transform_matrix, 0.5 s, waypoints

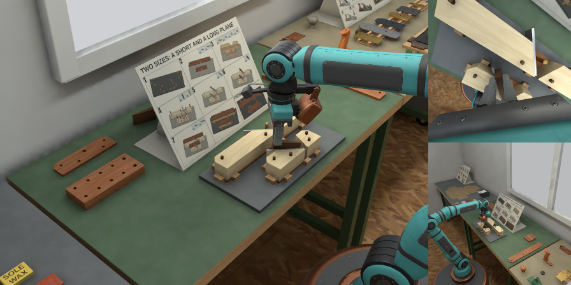R 403 -118 939, 0 0 -100, 25 -97 0, 16. Base. Camera 340 978 1730, 17 -79 -60, -98 -20 -1
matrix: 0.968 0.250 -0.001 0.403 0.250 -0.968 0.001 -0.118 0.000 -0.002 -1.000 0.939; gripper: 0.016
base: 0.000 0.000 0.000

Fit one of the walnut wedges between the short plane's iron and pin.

matrix: 0.968 0.250 -0.001 0.400 0.250 -0.968 0.001 -0.118 -0.001 -0.001 -1.000 0.925; gripper: 0.000
